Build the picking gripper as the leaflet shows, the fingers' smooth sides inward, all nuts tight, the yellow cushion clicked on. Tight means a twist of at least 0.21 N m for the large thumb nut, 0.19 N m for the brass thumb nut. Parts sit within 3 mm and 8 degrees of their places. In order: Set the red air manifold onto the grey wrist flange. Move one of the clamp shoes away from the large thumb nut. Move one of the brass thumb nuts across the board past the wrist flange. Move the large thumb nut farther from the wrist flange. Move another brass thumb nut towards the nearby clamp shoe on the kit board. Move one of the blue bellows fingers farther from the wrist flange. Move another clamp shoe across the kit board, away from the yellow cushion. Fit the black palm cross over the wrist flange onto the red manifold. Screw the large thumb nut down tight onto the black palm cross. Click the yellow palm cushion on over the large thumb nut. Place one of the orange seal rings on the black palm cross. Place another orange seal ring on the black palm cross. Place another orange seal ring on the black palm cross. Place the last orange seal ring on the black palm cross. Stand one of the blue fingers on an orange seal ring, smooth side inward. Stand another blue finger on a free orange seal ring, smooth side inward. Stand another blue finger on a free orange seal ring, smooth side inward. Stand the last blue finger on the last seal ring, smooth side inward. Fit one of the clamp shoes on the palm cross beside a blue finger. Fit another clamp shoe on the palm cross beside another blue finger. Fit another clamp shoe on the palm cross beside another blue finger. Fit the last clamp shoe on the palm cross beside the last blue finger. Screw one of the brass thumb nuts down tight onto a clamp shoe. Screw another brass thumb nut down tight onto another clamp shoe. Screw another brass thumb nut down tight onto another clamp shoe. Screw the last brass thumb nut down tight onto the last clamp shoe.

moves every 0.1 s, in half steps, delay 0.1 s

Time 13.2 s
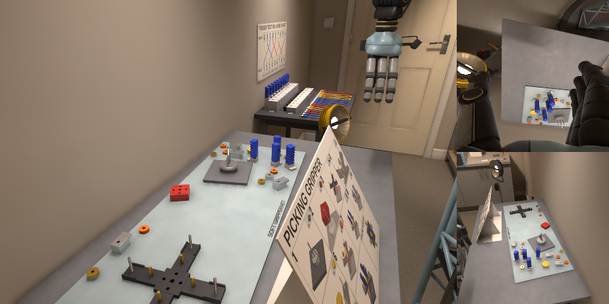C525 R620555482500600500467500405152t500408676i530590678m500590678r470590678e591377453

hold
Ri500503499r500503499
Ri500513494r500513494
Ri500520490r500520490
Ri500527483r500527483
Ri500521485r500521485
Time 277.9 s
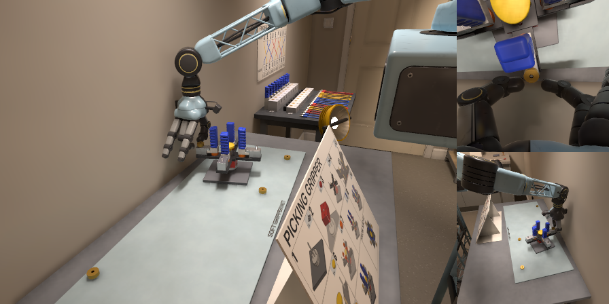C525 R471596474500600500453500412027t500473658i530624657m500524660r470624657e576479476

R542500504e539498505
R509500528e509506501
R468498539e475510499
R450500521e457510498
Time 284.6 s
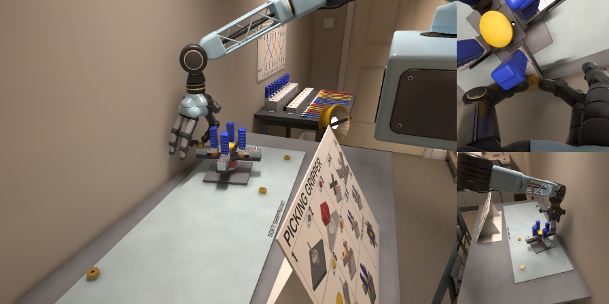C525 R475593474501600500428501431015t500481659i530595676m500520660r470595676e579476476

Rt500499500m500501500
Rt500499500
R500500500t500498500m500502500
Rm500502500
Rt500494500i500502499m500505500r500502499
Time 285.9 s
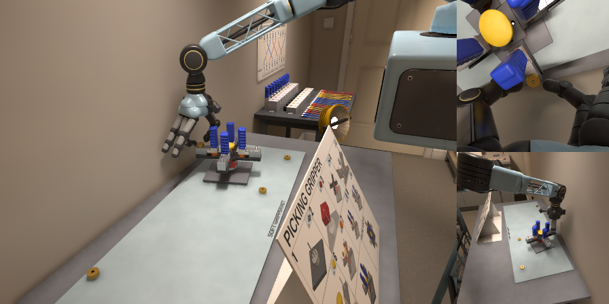C525 R475594474500600500428500431032t500471658i530623658m500527660r470621660e579476476

R500500500500460500500e504504500
R500500500500438500500
R500500500500432500500i500501500e500502500
R499498502502446501500t500503500m500497500
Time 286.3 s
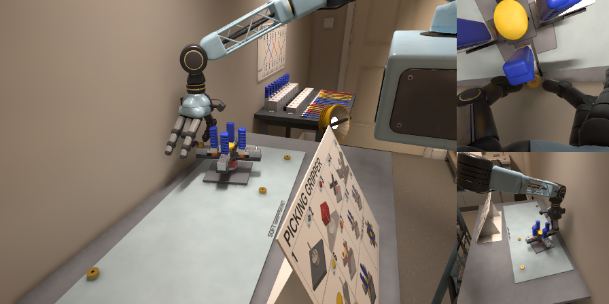C525 R475594474500600500452500412032t500471658i530624657m500526660r470624657e579476476

R500500500500472500500t500505500m500496500
R500498500500492500500m500496500
Rt500504500m500496500
Rt500503500m500496500
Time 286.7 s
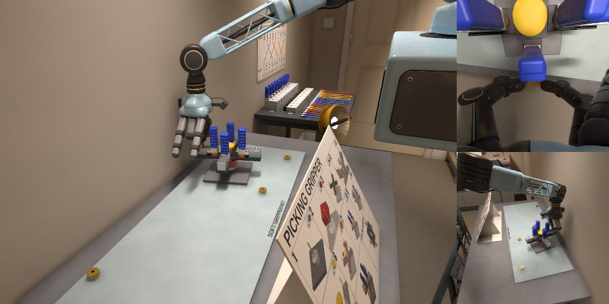C525 R475593474500600500470500405024t500475658i530625657m500522660r470624657e579476476

R500500500t500503500m500496500
Rt500503500m500501500
Rt500504500m500501500
Rt500504500
Rt500504500
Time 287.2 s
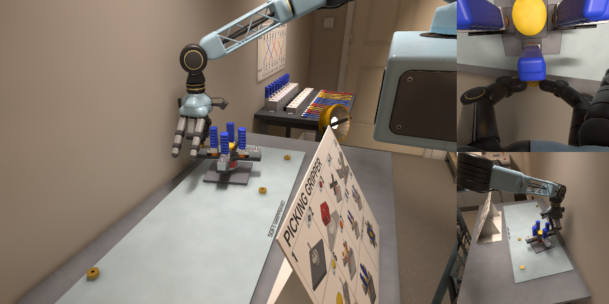C525 R475593474500600500469500405019t500479658i530625657m500521660r470624657e579476476

Rt500504500
Rt500501498m500496498
Rt500506495i500496503m500486493r500496504
Rt500512492i500493506m500478488r500493506
R500500500500512500500t500514491i500493506m500476486r500493506
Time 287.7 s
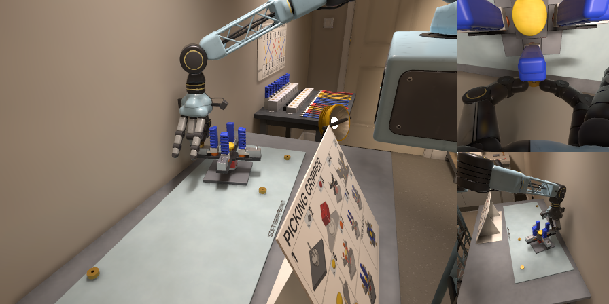C525 R475594474500600500469500405017t500481658i530622659m500521660r470623659e579476476

R500500500500536500500t500515491i500492506r500492506e504504500
R500500500500552500500i500492506r500492506
R500500500500558500500i500492506m500476486r500492506e504504500
R500500500500546500500i500492505r500492505
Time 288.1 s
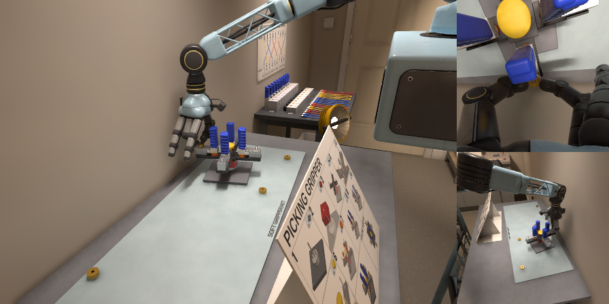C525 R475594474500600500446500416017t500481658i530613666m500521660r470613667e579476476

R500500500500524500500i500492505r500493504
hold
Ri500494504r500494503
Ri500495503r500493503
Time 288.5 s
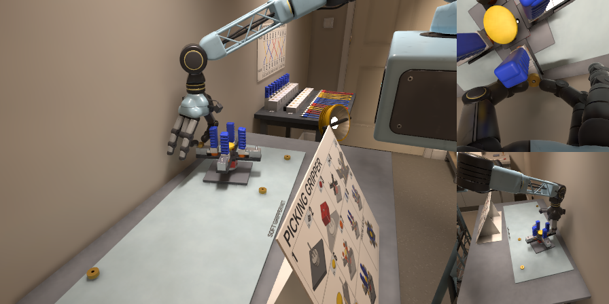C525 R475594474500600501433501426017t500481658i530604672m500521660r470605672e579476476

Rt500508496i500499501m500487494r500498501
Rt500499500i500503498m500499500r500504498
Rm500501500
Rt500499500
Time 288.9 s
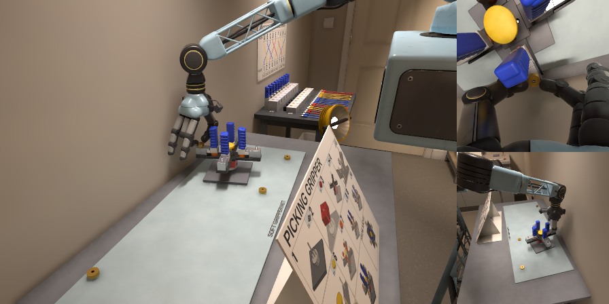C525 R475593474500600501433501425017t500480658i530603673m500521660r470603672e579476476

Rt500498500m500502500
Rt500494500i500508495m500504500r500508495
Rt500492500i500513491m500506500r500514491
Ri500513491r500515489
Ri500511491m500502500r500511491
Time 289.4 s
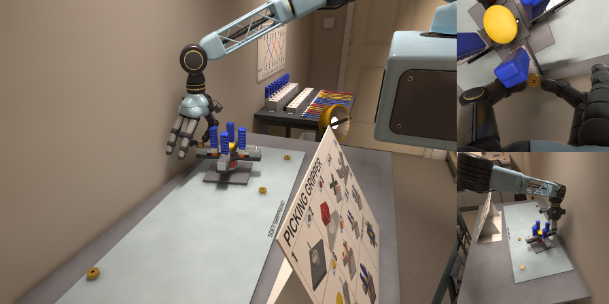C525 R475594474500600501433501426026t500475658i530611668m500525660r470612667e579476476

Ri500508493
Ri500505496r500503497
Rt500499500i500503497
Ri500505496r500503497
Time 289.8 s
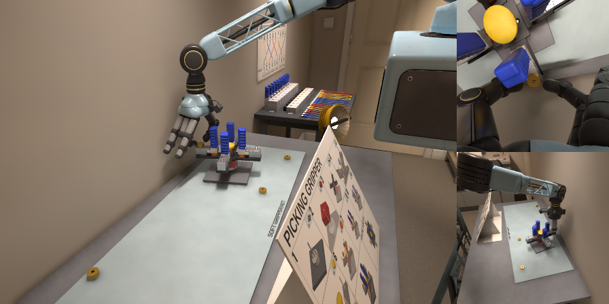C525 R475594474500600501433501426032t500472658i530620661m500527660r470618663e579476476

hold
R498498499500492500500
R498498499500478500500r500506495
R500500500500458500500e500500500
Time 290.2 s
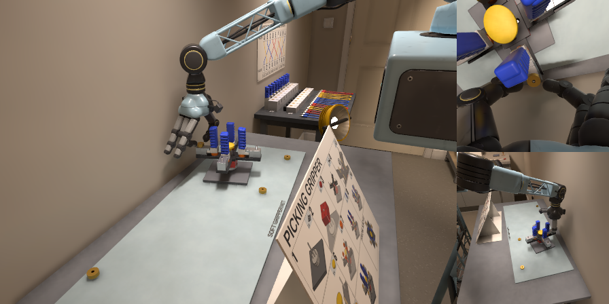C525 R475593474500600500435501424032t500472658i530624657m500527660r470615665e579476476

R500500500500438500500e504504500
R500500500500426500500r500505496
R500498500500424500500r500505496e500498500
R500498500500432500500r500505496
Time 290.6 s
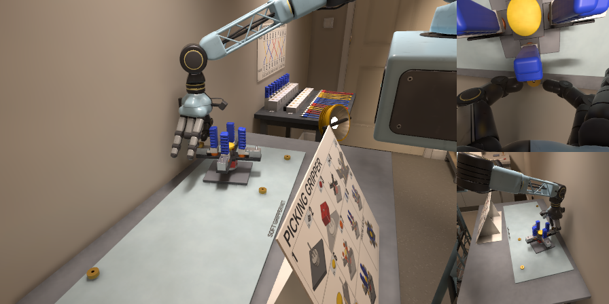C525 R475593474500600500469500405032t500471658i530624657m500527660r470619662e579476476

R500500500500446500500r500504496e504504500
R500500500500464500500t500503500m500496500
Rt500505500m500495500
Rm500495500
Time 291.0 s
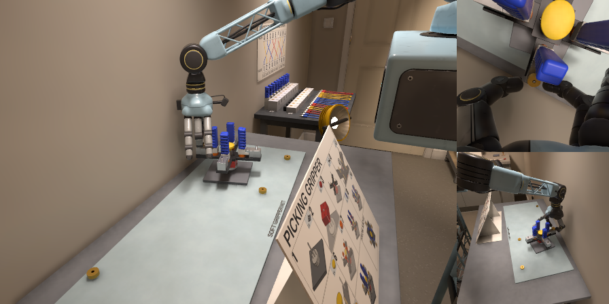C525 R475593474500600500509500400031t500472658i530624657m500526660r470623658e579476476

Rm500495500
Rt500503500m500495500
Rt500503500m500499500
Rt500503500
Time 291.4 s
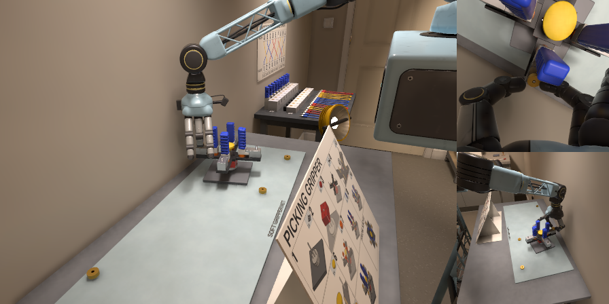C525 R475593474500600500510500401021t500476658i530624657m500521660r470624657e579476476

Rt500504500
Rt500504500
Rt500504500
Rt500504500
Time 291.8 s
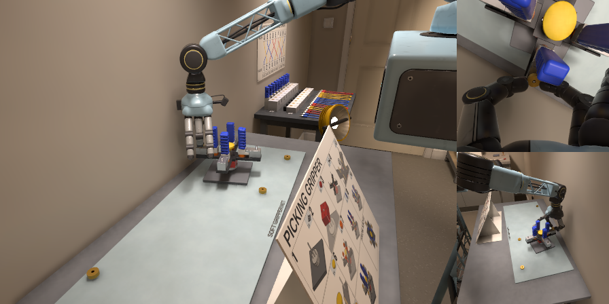C525 R475593474500600500510500400017t500481658i530624657m500521661r470624657e579476476

Rt500501499m500495498r500500501
Rt500506495i500496504m500485493r500495505
Rt500511492i500493506m500477487r500493506
R500500500500518500500t500514491i500493506m500475485r500491508
R500500500500550500500t500515491i500492506m500475485r500492506e500502500
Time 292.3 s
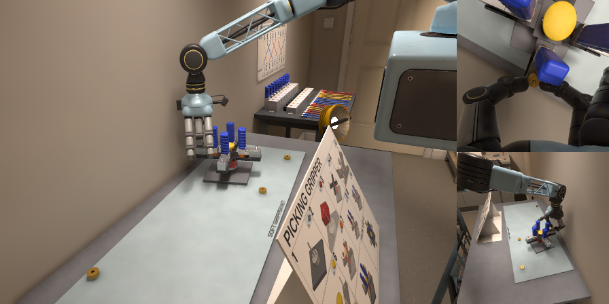C525 R475593474500600500510500400017t500481658i530621660m500521660r470621661e579476476

R500500500500574500500i500492506r500492506
R500500500500584500500i500492506r500492506e500500500
R500500500500586500500i500492505r500492505e504504500
R498500499499586502500i500493505r500495503
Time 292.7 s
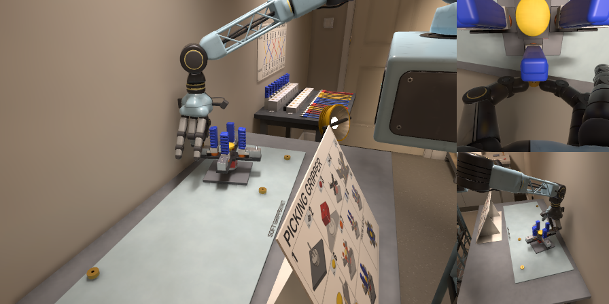C525 R475593474500600500466501406017t500481658i530612667m500521660r470611668e579475476

R497500501499566502500e500500500
R498500499498534499500i500496502r500496502
Ri500501499
R501500498500502500500i500502499r500495502
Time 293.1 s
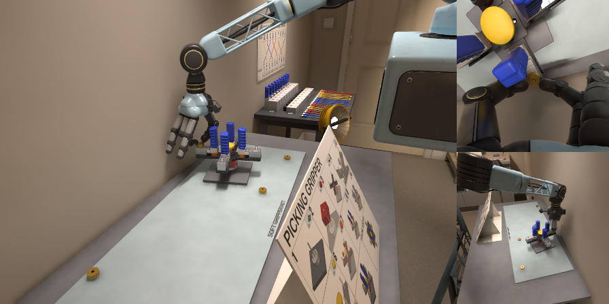C525 R475593475500600500428500430016t500481659i530605672m500520660r470605672e579476476

Ri500498501r500495502
Ri500498501r500495502
Rt500508496i500499500m500487494r500499500
Rt500500499i500503498m500499500r500503499
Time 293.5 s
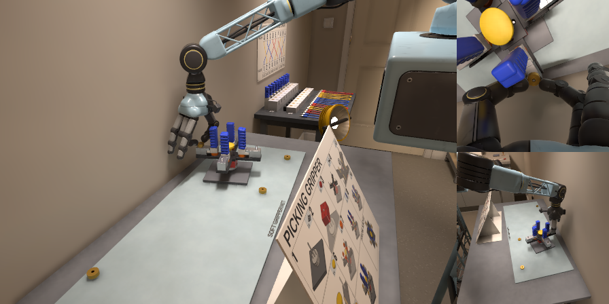C525 R475593475500600500428500431016t500481659i530603673m500520660r470598674e579476476

Rt500499500m500501500
Rt500499500
Rt500498500m500502500
Rm500502500
Rt500493500i500508495m500505500r500509494
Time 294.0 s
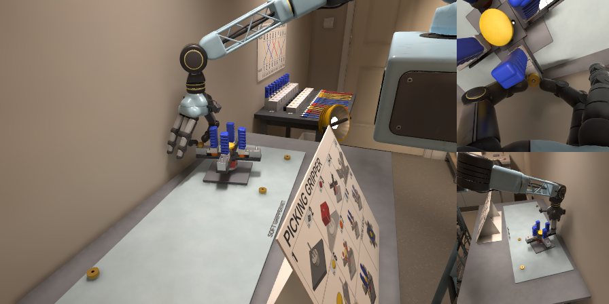C525 R475593474500600500428500431019t500479658i530606671m500522661r470602673e579476476

Rt500492500i500513491m500506500r500515490
Ri500512491m500504500r500516489
Rr500513491
Ri500505496r500509493
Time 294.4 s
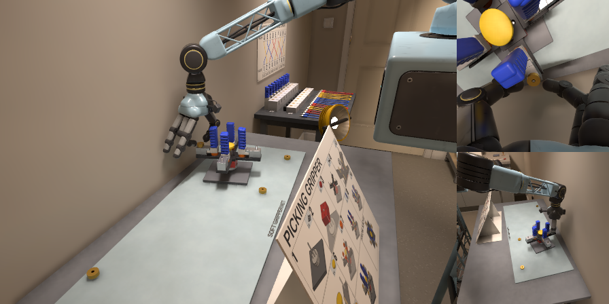C525 R475593474500600500428500431031t500472658i530617663m500527661r470617663e579476476

Rt500499500i500505496
Ri500505496r500503497
Ri500504496
R500500500500486500500i500503497
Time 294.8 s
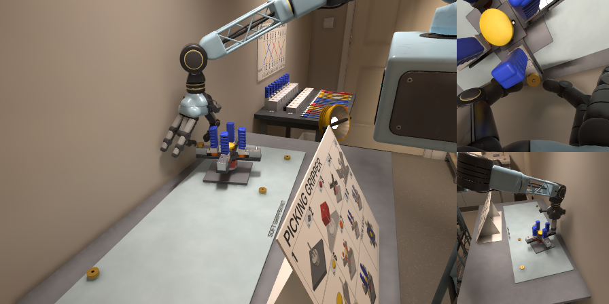C525 R475593474500600500428500431032t500471658i530622660m500527661r470624658e579476476

R500500500500460500500i500504497e502504504
R501500498500438500500
R500500500500430500500i500503497e504504500
R500500500500446500500t500504500m500496500
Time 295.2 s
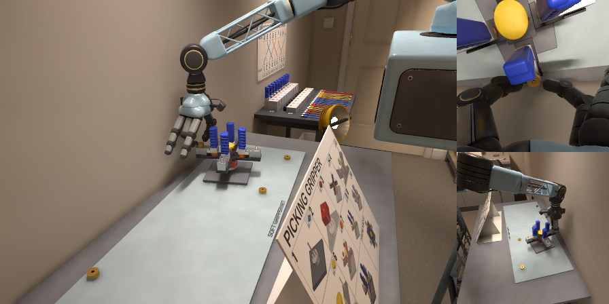C525 R475593474500600500452500412033t500471658i530624657m500527661r470625657e579476476

R500500500500472500500t500505500m500494500
hold
Rt500504500m500494500
Rm500494500
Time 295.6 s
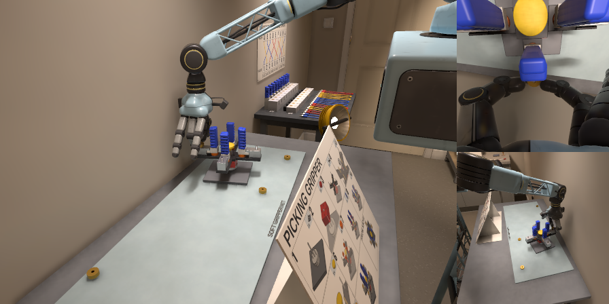C525 R475593474500600500470500405023t500475658i530625657m500522661r470625657e580476476

Rt500503499m500494499
Rt500504499m500499499
Rt500504500m500500499
Rt500504500
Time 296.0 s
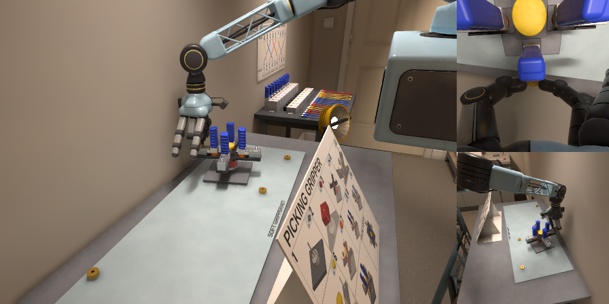C525 R475593474500600500470500405017t500479658i530625657m500520661r470625657e579476476

Rt500504500
Rt500504500
Rt500501498i500499501m500494497r500499501
Rt500506495i500494505m500485492r500494505
Rt500511492i500493506m500476486r500493506
R500500500500514500500t500514492i500492506m500475485r500492506
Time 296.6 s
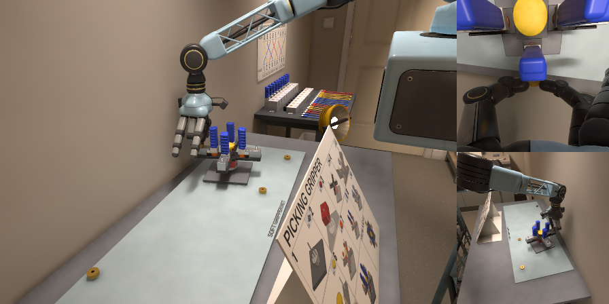C525 R475593474500600500470500405016t500481658i530623658m500520661r470623658e579476476

R500498500500536500500i500492506m500474485r500492506e500500500
R500500500500552500500t500514491i500492506r500492506
R500500500500558500500i500492505r500492505e504504500
R500500500500548500500t500515491i500492505r500492505
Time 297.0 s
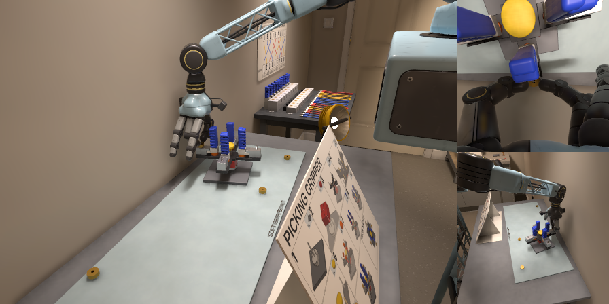C525 R475593474500600500451500413015t500481658i530613666m500520661r470613666e579476476

R500500500500526500500i500492505r500492505
Ri500492505r500492505
Ri500492505r500492504
Ri500493503r500493503
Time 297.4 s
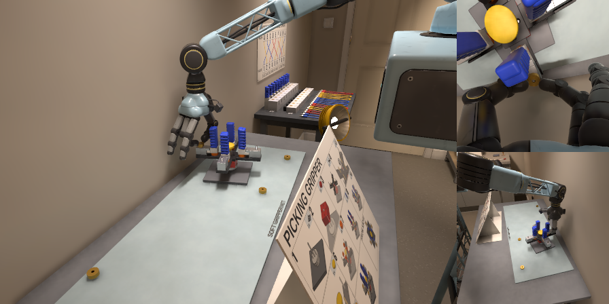C525 R475593474500600500434500425016t500481659i530603672m500520661r470603672e579476476

Rt500508495i500499500m500486493r500499500
Rt500499500i500505497m500499500r500505498
Rm500501500
Rt500499500
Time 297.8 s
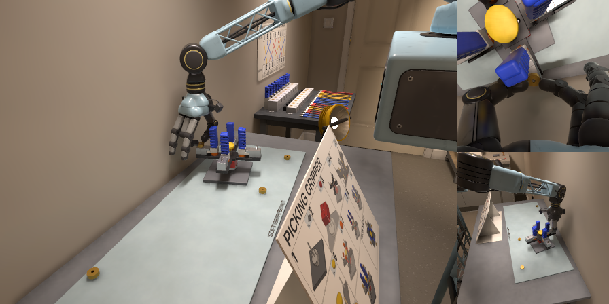C525 R475593474500600500434500425016t500480659i530600674m500520661r470600674e579476476

R500500500500502500500t500499500m500502500
Rt500498500m500502500
Rt500494500i500505497m500505500r500505497
Rt500492500i500513492m500506499r500513492
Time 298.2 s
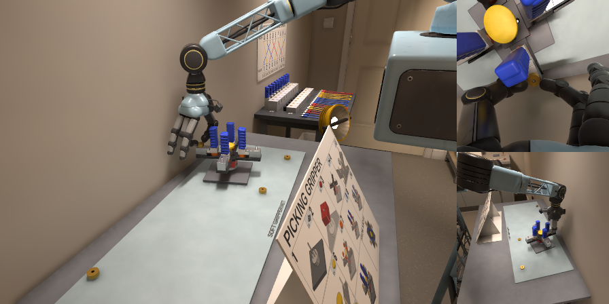C525 R475593474500600500433500426019t500479658i530603672m500522661r470603672e579476476

Ri500515490m500504499r500515490
Ri500514490r500512491
Ri500509493r500506495
Rt500499500i500506495r500505496
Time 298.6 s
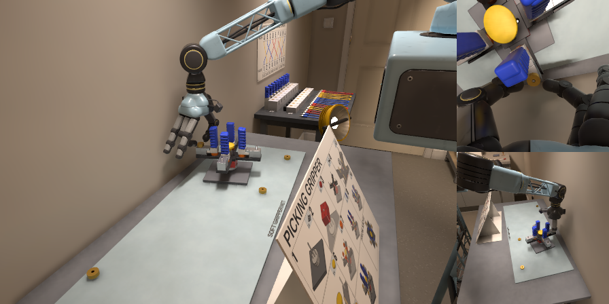C525 R475593474500600500433500426031t500472658i530618662m500527660r470618663e579476476

Rr500505496
Rr500505496
R500500500500482500500i500501499r500503497
R500500500500448500500e500500500
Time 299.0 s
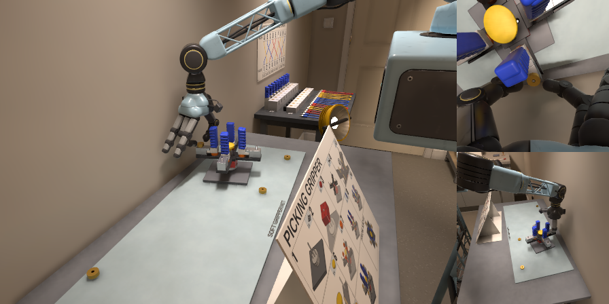C525 R475593474500600500433500425032t500471658i530624658m500527660r470622659e579476476

R500500500500424500500r500502498e504504500
R500500500500414500500
R500500500500414500500t500501500m500499500e500500500
R498500499500438500500t500504500m500495500
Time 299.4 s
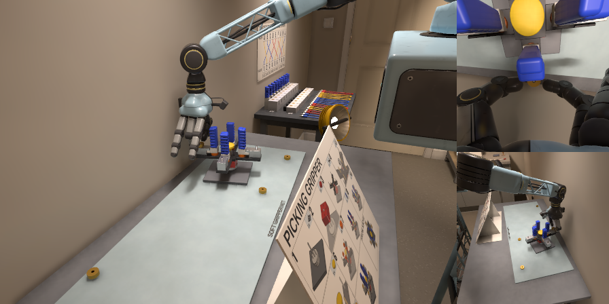C525 R475593474500600500474500404032t500471658i530624657m500527660r470624657e579476476

R500500500500472500500t500505500
Rm500495500
Rt500503500m500495500
Rt500503500m500495500
